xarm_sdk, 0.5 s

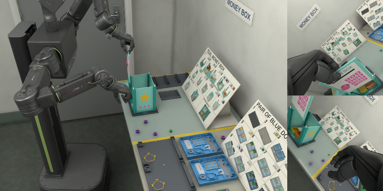R 427 -337 258, 0 0 -100, 88 48 1, 15, tips 13 25 104, 20 53 106, 5 53 105, -9 34 56, -18 33 50. L 432 -46 362, 7 2 -100, -96 -26 -7, 0, tips 12 -33 104, 20 -43 105, 5 -45 105, -8 -36 47, -18 -35 42. Base. Camera 597 -1470 1092, -5 82 -58, 100 5 -2
right.set_servo_cartesian([427.3, -336.8, 258.1, 179.7, -0.1, 118.7])
right.set_gripper_position(159)
right.move_thumb(12.5, 25.3, 104.5)
right.move_index(20.1, 53.4, 105.7)
right.move_middle(5.4, 52.6, 105.1)
right.move_ring(-8.6, 34.1, 55.5)
right.move_little(-18.2, 33.1, 50.2)
left.set_servo_cartesian([432.3, -45.8, 361.7, -175.8, 0.1, -75.0])
left.set_gripper_position(0)
left.move_thumb(12.2, -32.6, 103.8)
left.move_index(19.9, -42.9, 105.2)
left.move_middle(4.8, -44.7, 104.5)
left.move_ring(-8.1, -35.7, 47.0)
left.move_little(-18.4, -35.4, 42.5)
base.move(0.0, 0.0, 0.0)

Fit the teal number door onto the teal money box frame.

right.set_servo_cartesian([432.6, -329.7, 257.5, 180.2, 0.1, 118.8])
right.set_gripper_position(164)
right.move_thumb(12.5, 25.4, 104.5)
right.move_middle(5.4, 52.7, 105.2)
right.move_little(-18.0, 33.2, 50.2)
left.set_servo_cartesian([438.3, -38.5, 360.0, -176.2, -0.2, -75.0])
left.move_thumb(13.7, -44.5, 99.3)
left.move_index(18.3, -36.8, 102.9)
left.move_middle(4.6, -41.3, 102.9)
left.move_ring(-8.2, -34.9, 47.6)
left.move_little(-18.2, -35.4, 42.4)
base.move(1.6, 1.9, 0.1)
